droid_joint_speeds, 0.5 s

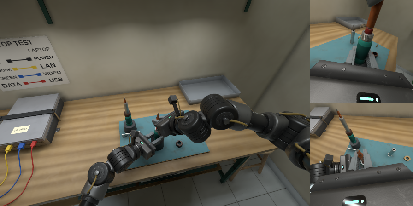R joints 65 23 -74 121 -57 -52 -67, 519 22 191, 57 56 -60, 69 -72 0, 13. L joints 0 2 -13 107 -34 -24 -169, 520 10 82, 70 -69 -19, -70 -72 0, 29. Torso joints 765. Camera 132 5 665, 72 5 -70, 6 -100 0

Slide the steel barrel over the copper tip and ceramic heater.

[-0.01, 0.00, 0.00, 0.00, 0.02, -0.01, -0.03, 0.66, 0.00, 0.00, 0.00, 0.00, 0.00, 0.00, 0.00, 1.00, 0.000]
